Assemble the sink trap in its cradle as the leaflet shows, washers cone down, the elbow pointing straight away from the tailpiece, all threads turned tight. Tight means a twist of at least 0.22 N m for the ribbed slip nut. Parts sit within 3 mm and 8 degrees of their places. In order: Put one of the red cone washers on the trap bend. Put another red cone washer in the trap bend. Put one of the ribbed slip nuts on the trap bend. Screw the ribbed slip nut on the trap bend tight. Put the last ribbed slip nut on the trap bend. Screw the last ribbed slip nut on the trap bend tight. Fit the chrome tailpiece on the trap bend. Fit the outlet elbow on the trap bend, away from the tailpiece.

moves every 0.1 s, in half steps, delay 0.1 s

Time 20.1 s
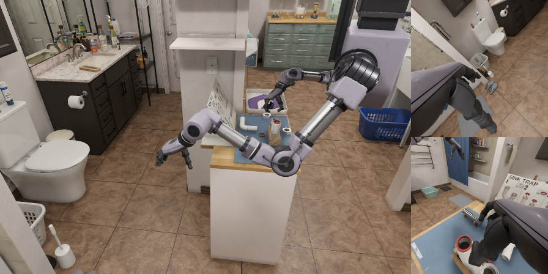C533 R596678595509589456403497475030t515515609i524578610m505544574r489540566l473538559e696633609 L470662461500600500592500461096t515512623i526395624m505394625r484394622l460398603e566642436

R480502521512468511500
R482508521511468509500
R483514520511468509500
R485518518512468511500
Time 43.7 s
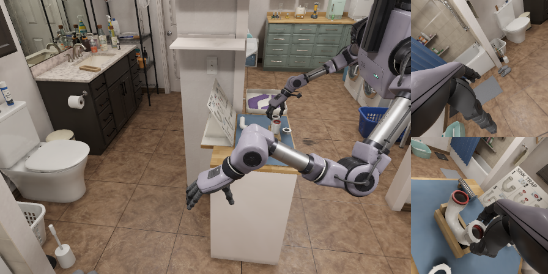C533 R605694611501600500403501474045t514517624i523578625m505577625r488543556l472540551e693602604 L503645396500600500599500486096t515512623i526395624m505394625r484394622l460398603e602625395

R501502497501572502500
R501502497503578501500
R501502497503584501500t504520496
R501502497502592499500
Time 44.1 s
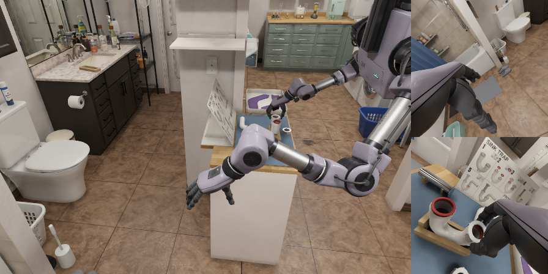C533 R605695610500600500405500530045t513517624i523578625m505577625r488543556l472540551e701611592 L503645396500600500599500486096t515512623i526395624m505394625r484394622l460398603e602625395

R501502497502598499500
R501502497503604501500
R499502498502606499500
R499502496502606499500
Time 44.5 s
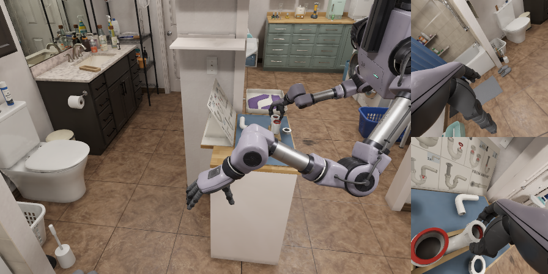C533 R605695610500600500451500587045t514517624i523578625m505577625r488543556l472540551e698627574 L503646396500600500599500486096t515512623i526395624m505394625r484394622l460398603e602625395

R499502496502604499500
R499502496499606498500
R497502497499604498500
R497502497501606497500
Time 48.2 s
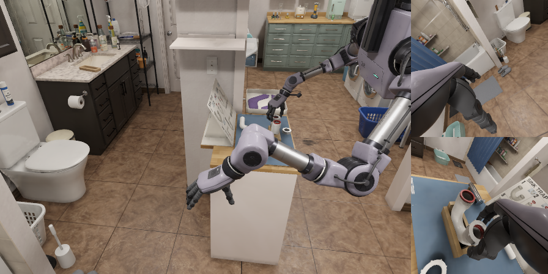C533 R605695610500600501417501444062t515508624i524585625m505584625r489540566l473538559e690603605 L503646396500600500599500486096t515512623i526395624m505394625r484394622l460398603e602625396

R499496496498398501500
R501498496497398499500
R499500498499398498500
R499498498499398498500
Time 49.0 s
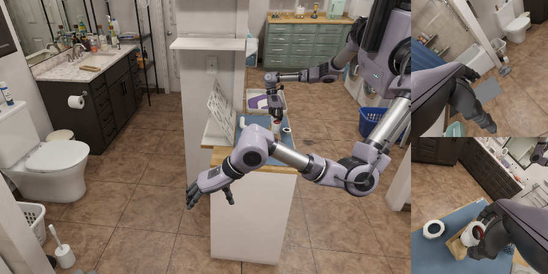C533 R605695609500600500522500402062t515508624i524585625m505584625r489540566l473538559e661622594 L503645396500600500599500486096t515512623i526395624m505394625r484394622l460398603e602625395

R500500500t500501500
Rt500505500i500496500m500496500
Rt500508500i499492500m500493500
Rt500510500i499490500m500490500
Rt500503500i500499500m500499500
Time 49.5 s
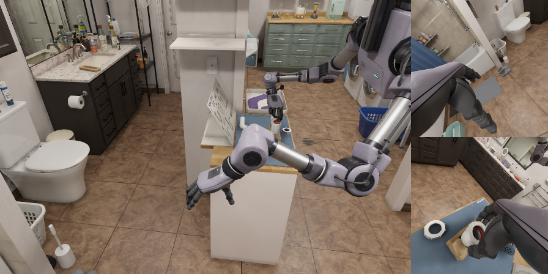C533 R605695609500600500522500402054t515512624i524581625m505581625r489540566l473538559e661622594 L503646396500600500599500486096t515512623i526395624m505394625r484394622l460398603e602625395

Rt501509499i500497499m500498499r500500498l500500498
Rt502518497i500493499m500495498r500500497
Rt502520497i499490499m500492498l500500497
Rt502520497i499488499m500490498r500500497
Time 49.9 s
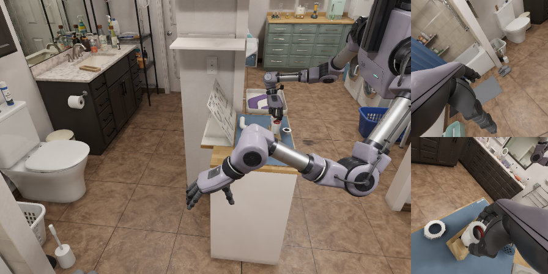C533 R605695610500600500522500402048t515516624i523580625m505578625r489540564l473538558e661622594 L503645396500600500599500486096t515512623i526395624m505394625r484394622l460398603e602625395

R500500500500526500500i499487499r500500497l500500498
R500502500500568500500l500500498
R502502499500594500500t502520496r500500497l500500498
R502502499499602503500
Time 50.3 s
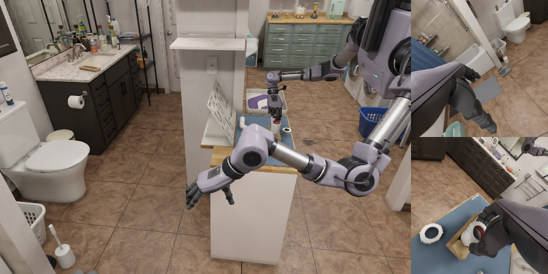C533 R605695610501600501498501400047t515516624i523578626m505577625r489540561l473538555e667619597 L503645396500600500599500486096t515512623i526395624m505394625r484394622l460398603e602625395

R500502500499604503500t502521496i499489498r500501497l500501498
R501502502501604502500
R502502499501596502500
R502502499501580502500r500501499l500501498
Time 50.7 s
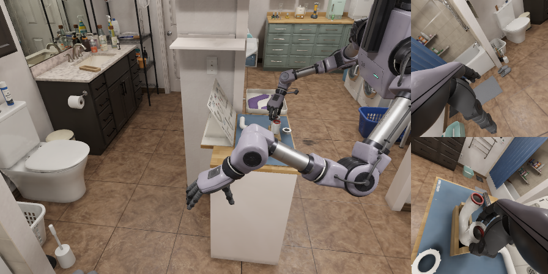C533 R605695610501600500428501430047t514516624i523579625m505577625r488541558l473539553e685605605 L503645396500600500599500486096t515512623i526395624m505394625r484394622l460398603e602625395

R500500500501574502500
R500500500501572502500
R500500500501570502500r500501499l500501499
R499500498501570502500
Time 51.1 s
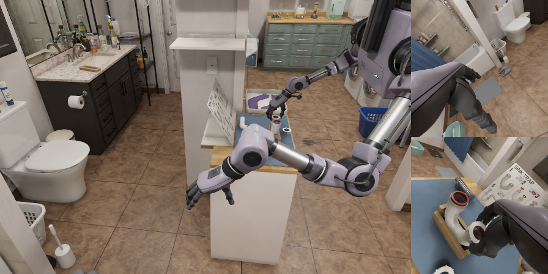C533 R605695610501600500402501481047t514516624i523579625m505577625r488542557l472540551e696605601 L503645396500600500599500486096t515512623i526395624m505394625r484394622l460398603e602625395

R499502498503578501500
R500502500502586499500
R500502500502594499500
R501502502503600501500
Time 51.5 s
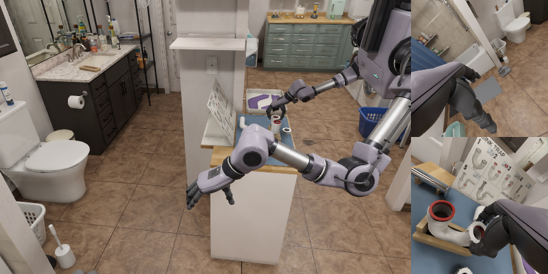C533 R605695609501600499408501539047t514516624i523579625m505577625r488543556l472540551e701616587 L503645396500600500599500486096t515512623i526395624m505394625r484394622l460398603e602625395

R501502502503604501500
R501502502502602499500
R502502499501602497500
R502502499501604497500
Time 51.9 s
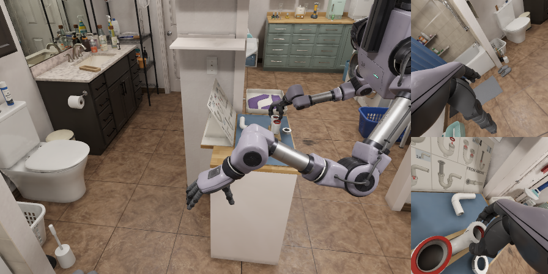C533 R605695610499600499459500591047t514516624i523579625m505577625r488543556l472540551e694631569 L503645396500600500599500486096t515512623i526395624m505394625r484394622l460398603e602625395

R502502499501604497500
R502502499501602497500
R502502499499602498500
R502502499499602496500t503520497m500492499
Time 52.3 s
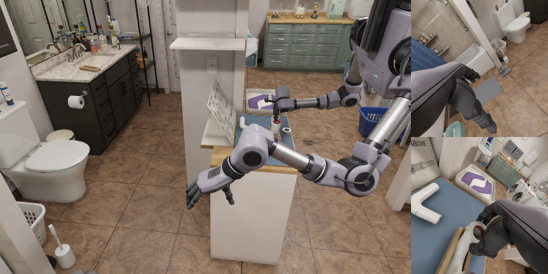C533 R605695610499600500535500594047t514516624i523579625m505577625r488543556l472540551e674640560 L503645396500600500599500486096t515512623i526395624m505394625r484394622l460398603e602625395

R501500497499576496500t501509499i500495500m500496500
R501500497501534496500t499500500i500501500m500499500
R502500499499510498500t500499500m500500499
Ri500501500m500501500
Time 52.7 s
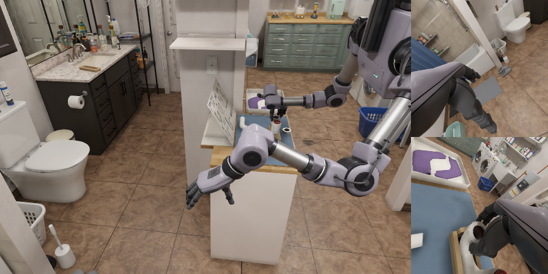C533 R605695610500600500578500563049t514515624i523579625m505577625r488543556l472540551e660640562 L503646396500600500599500486096t515512623i526395624m505394625r484394622l460398603e602625395

Rt501500500m500501500
Rt500499500i500502500m500502500
Rt500495500i500505500m500506500r500500501l500500501
Rt500493500m500506500r500499505l500499504
R500500500t500496500r500497506l501497505
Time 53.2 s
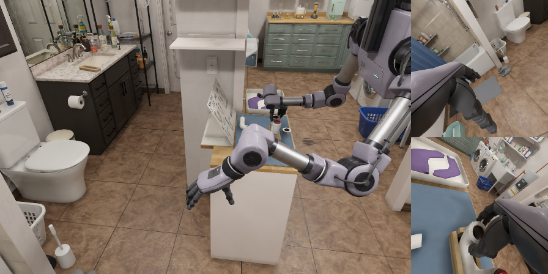C533 R605695610500600500579500562057t514511624i524584625m505582625r488543556l472540551e660640562 L503645396500600500599500486096t515512623i526395624m505394625r484394622l460398603e602625395

Rr500498507l501498506
R500500500500472500500r500499505
R500502500500432500500r500500504l500500503
R502502499500406500500l500500502
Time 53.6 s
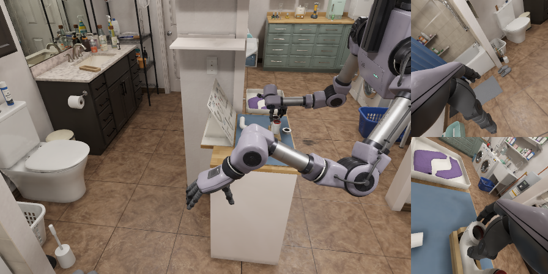C533 R605695610500600500573500568062t514508624i524585625m505585625r489540564l473538557e662640561 L503645396500600500599500486096t515512623i526395624m505394625r484394622l460398603e602625395

R500500500501396502500
R500500500501396502500
R500500500503396501500
R500498500501398502500
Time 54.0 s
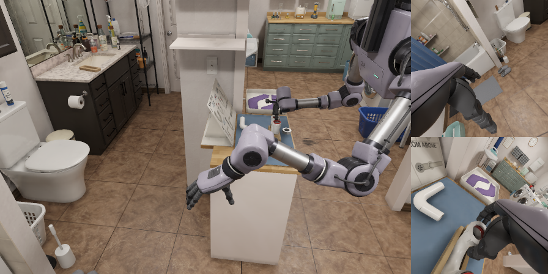C533 R605696610501600499508500600062t514508624i524585625m505585625r489540566l473538559e681638561 L503645396500600500599500486096t515512623i526395624m505394625r484394622l460398603e602625395

R500498500499398503500
R500498500499398503500
R501498497499396503500
R499498498499402503500
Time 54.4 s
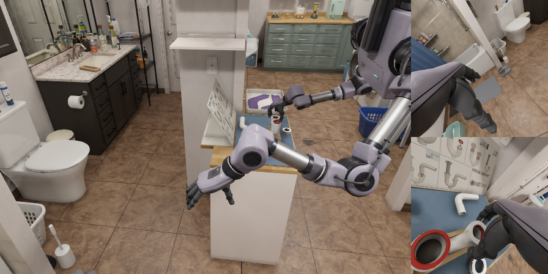C533 R605696610501600500436500576062t514508624i524585625m505585625r489540566l473538559e698627574 L503646396500600500599500486096t515512623i526395624m505394625r484394622l460398603e602625395

R500498500499408503500
R500498500498412501500
R501498502498422501500
R500500500498426501500
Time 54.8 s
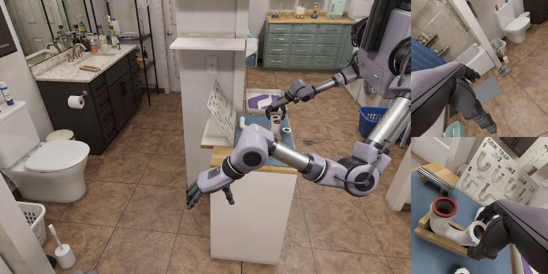C533 R605696609501600501401501516062t514508624i524585625m505585625r489540566l473538559e701612591 L503646396500600500599500486096t515512623i526395624m505394625r484394622l460398603e602625395

R500500500498430501500
R500498500498430501500
R500498500500428500500
R499496498497420499500
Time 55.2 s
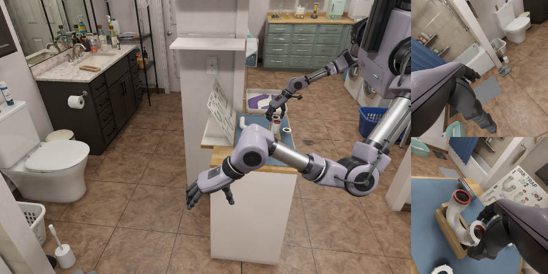C533 R605696610500600501407500463062t514508624i524585625m505585625r489540566l473538559e693603603 L503645396500600500599500486096t515512623i526395624m505394625r484394622l460398603e602625395

R499496498497408499500
R497496499498398501500
R499500498497398499500
R500500500499398498500
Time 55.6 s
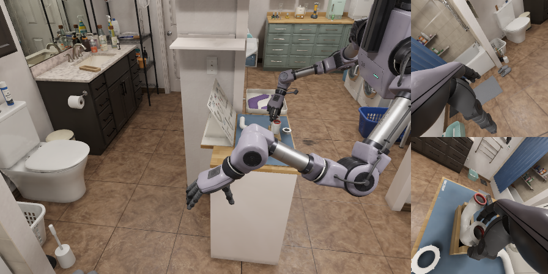C533 R605696609499600501451500413062t514508624i524585625m505585625r489540566l473538559e680610603 L503646396500600500599500486096t515512623i526395624m505394625r484394622l460398603e602625396

R500498500499398498500
R499498498499420496500
R497498499501462496500
R500500500
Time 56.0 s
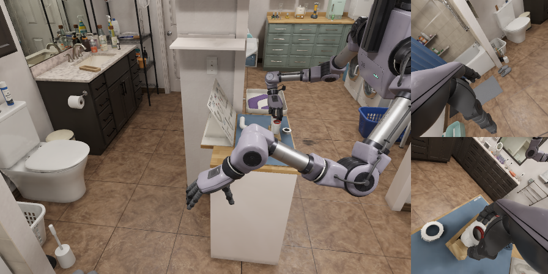C533 R605695609499600499518500402062t514508624i524585625m505585625r489540566l473538559e662621595 L503645396500600500599500486096t515512623i526395624m505394625r484394622l460398603e602625396

hold
hold
Rt501504500i500497500m500497500
Rt501507500i499493500m500493500
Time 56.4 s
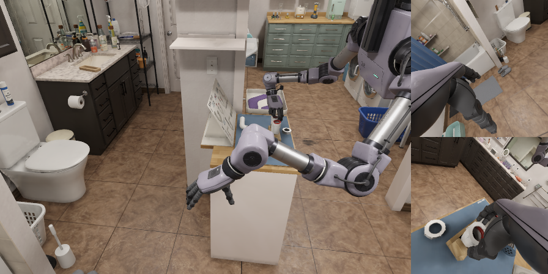C533 R605695609500600500523500403062t514508624i524585625m505585625r489540566l473538559e660622593 L503645396500600500599500486096t515512623i526395624m505394625r484394622l460398603e602625395

Rt500510500i499490500m500490500
Rt500501500i500501500m500501500
Rt500506500i500500499m500500499r500500499l500500499
Rt501514499i500496500m500497499r500500497l500500497
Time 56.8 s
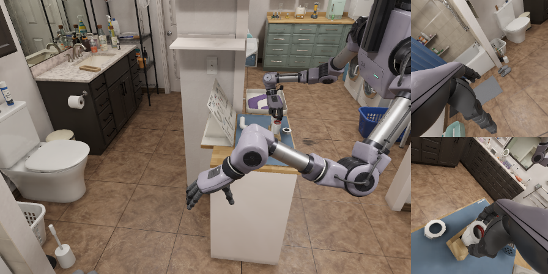C533 R605695609500600500523500403053t515513624i524580625m505580625r489540566l473538559e660622593 L503645396500600500599500486096t515512623i526395624m505394625r484394622l460398603e602625395

Rt501519497i499492499m500492498
Rr500500497
R501502497498524501500t501521496i499489498m500490498r500500497l500500498
R499502498500564500500l500500498
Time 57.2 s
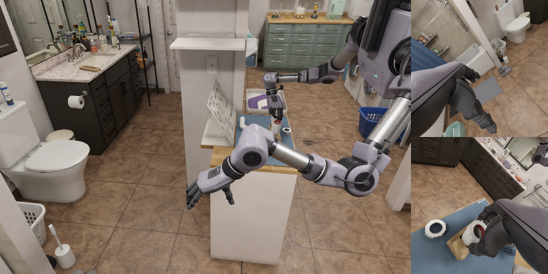C533 R605695610500600500521500402049t515515624i523579625m505579624r489540562l473538556e660622593 L503645396500600500599500486096t515512623i526395624m505394625r484394622l460398603e602625395

R499502498500592500500t502521496i499490499r500500497l500500498
R499500498501602502500l500501498
R500500500499604503500t503521496r500501497l500501498
R500502500499604503500
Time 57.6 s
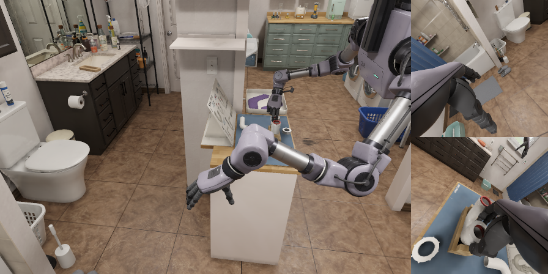C533 R605696609501600501455501411048t514515624i523578625m505578624r489540559l473538553e675613601 L503646396500600500599500486096t515512623i526395624m505394625r484394622l460398603e602625395

R500502500501598502500r500501498l500501498
R499500498501582502500
R499500498501574502500
R500502500501572502500r500501499l500501499
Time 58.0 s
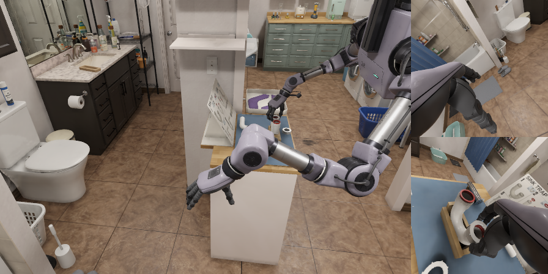C533 R605696610501600500409501459048t514516624i523578625m505579625r488541557l472539551e690603604 L503645396500600500599500486096t515512623i526395624m505394625r484394622l460398603e602625395

R499500498501570502500
R499500498501572502500
R499500498501578502500
R497500499503584501500
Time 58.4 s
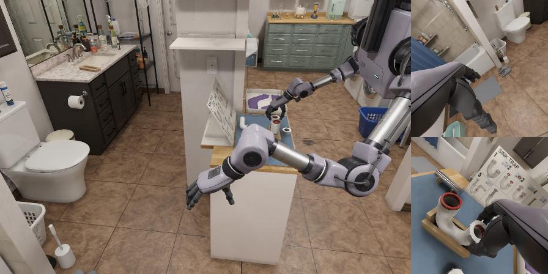C533 R605696610501600499401501512048t514516624i523579625m505579625r488542556l472540551e699610595 L503645396500600500599500486096t515512623i526395624m505394625r484394622l460398603e602625395

R498500501503590501500
R498500501503598501500
R498500501503604501500
R499500503502602499500
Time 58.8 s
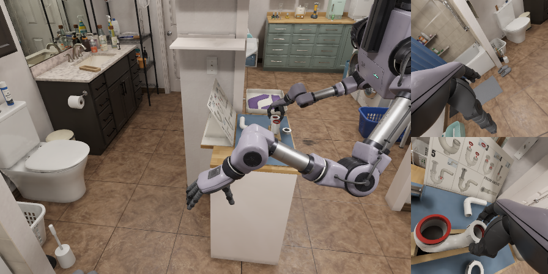C533 R604696610500600500432500573048t515516624i523578625m505579625r488542556l472540551e700624578 L503645396500600500599500486096t515512623i526395624m505394625r484394622l460398603e602625395

R501500502502604499500
R501500502502604499500
R501500502501602497500
R501500502499604498500
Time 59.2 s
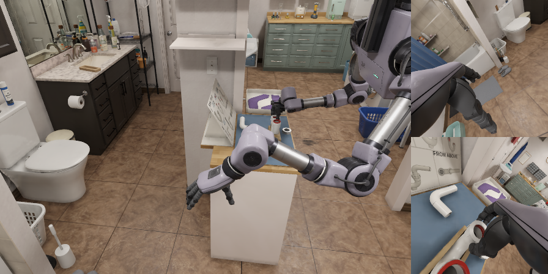C533 R605696610499600500503500600048t515515624i523578625m505578625r488542556l472540551e685637563 L503645396500600500599500486096t515512623i526395624m505394625r484394622l460398603e602625395

R500500500499602498500
R500500500501604497500
R500498500501584497500t502512498i500494499m500494499
R500498500499544498500t500501500i500499500m500499500
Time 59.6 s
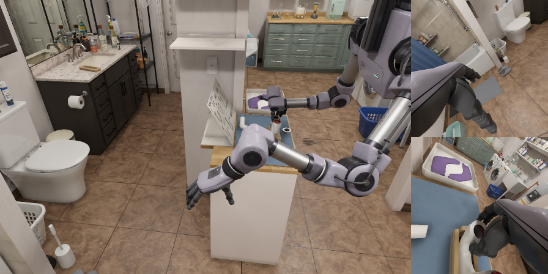C533 R605696610499600500571500571048t514515624i523578625m505578625r488542556l472540551e665641560 L503645396500600500599500486096t515512623i526395624m505394625r484394622l460398603e602625395

R501498502499514498500t500499500i500501500m500501500
R500498500
Rt501500500i500501500m500501500
Ri500501500m500501500
Rt500496500i500505500m500504500
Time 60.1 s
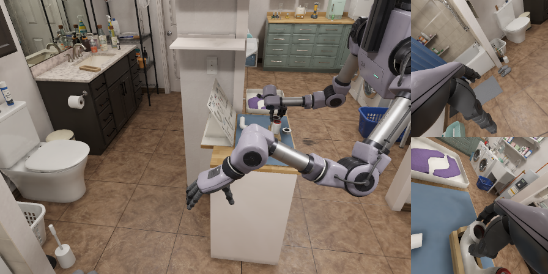C533 R605696610500600500579500562052t514513624i523580625m505580625r488542556l472540551e659640562 L503645396500600500599500486096t515512623i526395624m505394625r484394622l460398603e602625395

Rt500494500m500505500r500499504l500498504
Rt500496500r500499505l501497505
Rr500500506l501498506
R500500500500480500500r500499505l500499505
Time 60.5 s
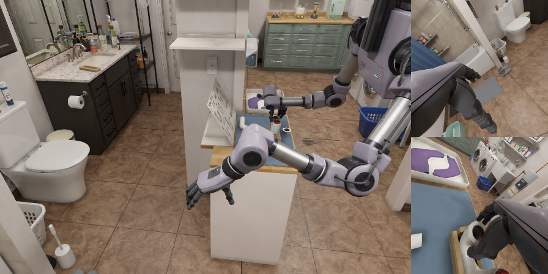C533 R605696610500600500579500562061t514508624i524584625m505585625r488541560l473538555e659640562 L503645396500600500599500486096t515512623i526395624m505394625r484394622l460398603e602625395

R501500502500440500500r500499505
R500502500500410500500l500500502
R500502500500396500500
R500500500501396502500
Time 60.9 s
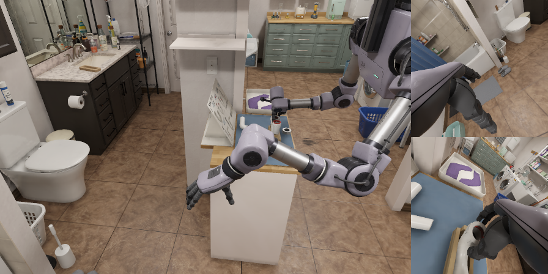C533 R605696610501600500540500592062t514508624i524584625m505585625r489540566l473537559e669641560 L503645396500600500599500486096t515512623i526395624m505394625r484394622l460398603e602625395

R500498500501396502500
R499500498501396502500
R499500498499398503500
R502500499499396503500
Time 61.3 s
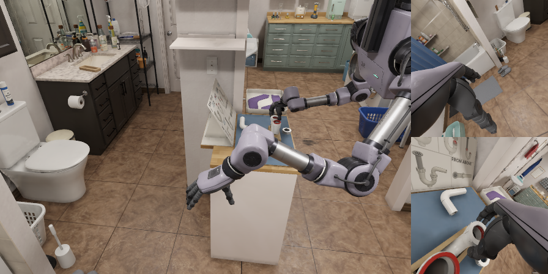C533 R604696610501600501463500593062t514508624i524584625m505585625r489541566l473537559e689635565 L503645396500600500599500486096t515512623i526395624m505394625r484394622l460398603e602625395

R500498500499396503500
R499498498499400503500
R499498498498406501500
R500498500498410501500
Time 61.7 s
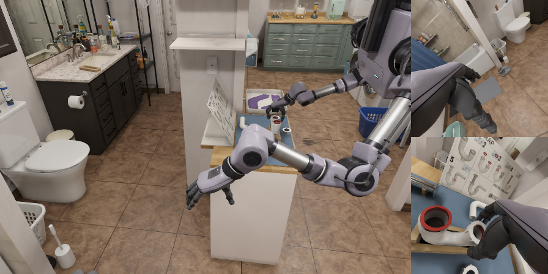C533 R604696609501600501409500541062t514508624i524584625m505585625r489541566l473537559e701620582 L503646396500600500599500486096t515512623i526395624m505394625r484394622l460398603e602625395

R501498502496420501500
R501500502498426501500
R501500502498430501500
R500498500498428501500
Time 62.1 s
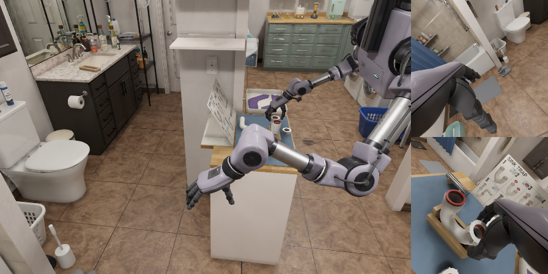C533 R605697609500600501402501482062t514508624i524584625m505585625r489541566l473537559e697608597 L503646396500600500599500486096t515512623i526395624m505394625r484394622l460398603e602625395

R498496501497428499500
R497496499497422499500
R499496498497408499500
R499498498497398499500
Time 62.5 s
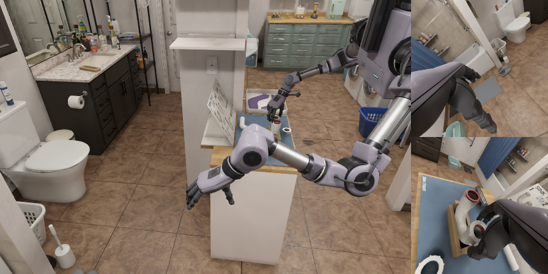C533 R605696610500600501427501431062t514508624i524585625m505585625r489541566l473537559e687605604 L503645396500600500599500486096t515512623i526395624m505394625r484394622l460398603e602625396

R497498499497396499500
R499498498497398499500
R500500500499398498500
R499500498499418498500
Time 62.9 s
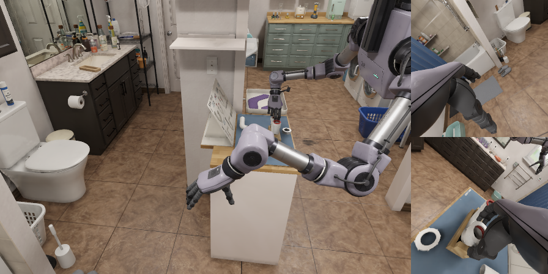C533 R605696610499600500497500400062t514508624i524585625m505585625r489541566l473537559e670617598 L503645396500600500599500486096t515512623i526395624m505394625r484394622l460398603e602625396

R499498496499456496500
hold
hold
hold
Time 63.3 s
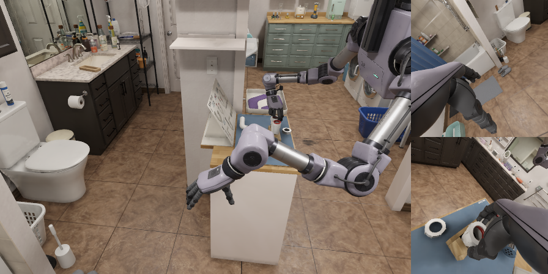C533 R605696609500600500525500403062t514508624i524585625m505585625r489541566l473537559e659623593 L503646396500600500599500486096t515512623i526395624m505394625r484394622l460398603e602625395

Rt501503500i500497500m500497500
Rt501507500i499493500m500494500
Rt500510500i499490500m500491500
Rt500510500i500495500m500495500
Rt500499500i500500501m500501500
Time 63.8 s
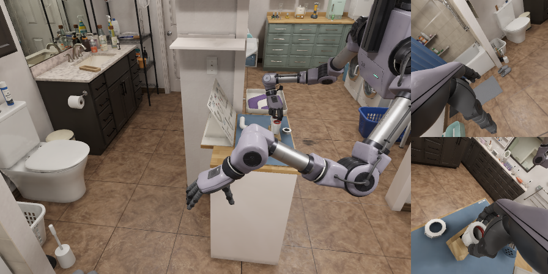C533 R605696609500600500525500403050t515513624i523578625m505579625r489541566l473537559e659623593 L503645396500600500599500486096t515512623i526395624m505394625r484394622l460398603e602625395

Rt501506500i500497500m500498500
R500500500t501514498i499492499m500493499r500500497l500500498
Rt501521496i499490498m500490498
R500500500500520500500r500500497l500500497
R500500500500560500500t501521496i499489498m500489497r500500497
R500502500500590500500l500500498
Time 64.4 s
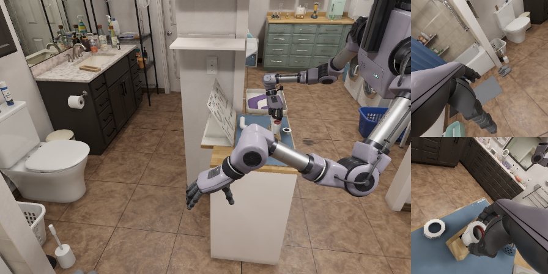C533 R605696609500600500513500401047t515516624i523576625m505579625r489541562l473538556e664620596 L503645396500600500599500486096t515512623i526395624m505394625r484394622l460398603e602625395

R500500500501602502500r500500497l500500498
R498500501501606502500m500489498r500501497l500500498
R498500501501602502500
R500500500501598502500r500501497l500501498
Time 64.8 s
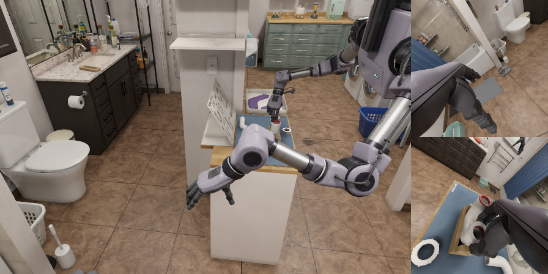C533 R605696609501600501449501414047t514515624i523576625m505578625r488541559l473538554e679611602 L503646396500600500599500486096t515512623i526395624m505394625r484394622l460398603e602625395

R502502499501588502500
R500502500501578502500
R500500500501574502500t504521496r500501499l500501499
R499500498501572502500
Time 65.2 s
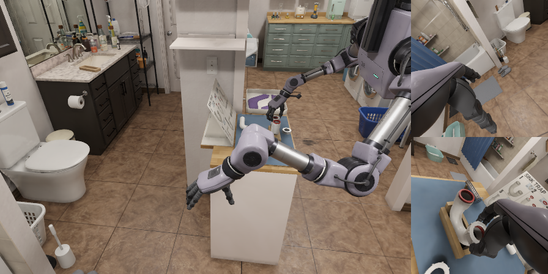C533 R604696610501600500407501463047t514515624i523576625m505579625r488542556l473538552e692605602 L503645396500600500599500486096t515512623i526395624m505394625r484394622l460398603e602625395

R499500498501572502500
R500500500501578502500l500501499
R500502500503584501500
R499502498503592501500
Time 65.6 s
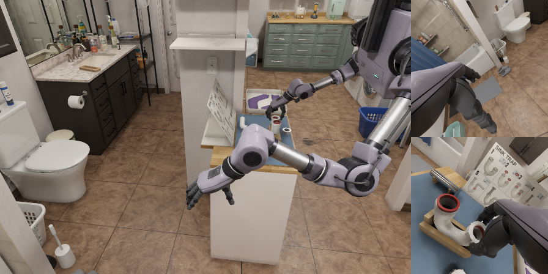C533 R604696610501600499402501518047t515515624i523576625m505578625r488543556l472539552e700613591 L503645396500600500599500486096t515512623i526395624m505394625r484394622l460398603e602625395

R500502500503596501500
R498502501502602499500
R500500500502604499500
R499500498502604499500
